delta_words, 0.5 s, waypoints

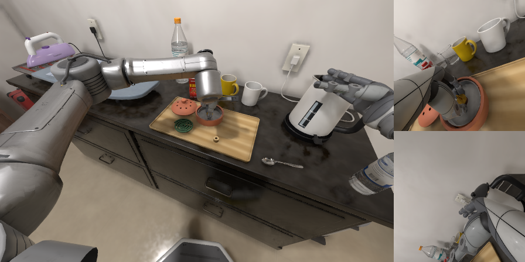R 323 180 347, -69 -4 73, 71 20 68, 104, tips 9 -10 133, 25 112 135, 7 113 135, -11 113 131. L 56 429 514, 1 100 7, -4 7 -100, 22, tips 15 -31 134, 26 -69 136, 7 -69 135, -11 -47 60. Camera 461, 0 73 68, 100 0 0

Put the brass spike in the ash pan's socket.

R right 0 tipaway 0 L right 0 open 9t499505500i500494500m500495500r500500502
